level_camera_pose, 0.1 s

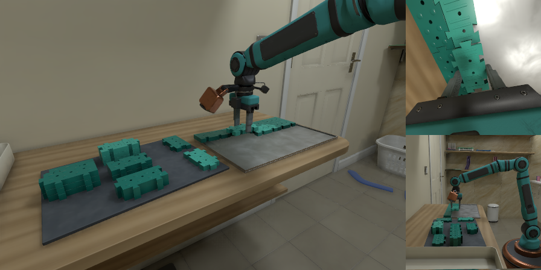R 142 267 772, 0 100 0, 52 0 -86, 55. Camera 316, -1 36 93, 100 2 0
R535567443500600500552500414055

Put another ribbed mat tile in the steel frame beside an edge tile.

R536568443500600500552500414045
